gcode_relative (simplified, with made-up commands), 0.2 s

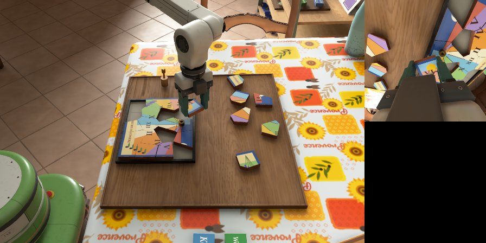R 713 32 68, 0 0 -100, -88 -48 0, 54. Base. Camera 730 -780 759, -5 74 -68, 100 3 -4

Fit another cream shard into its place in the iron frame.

G91 G1 X-5.8 Y21.8 Z-0.5 A0.4 B0.0 C17.5 S44.3
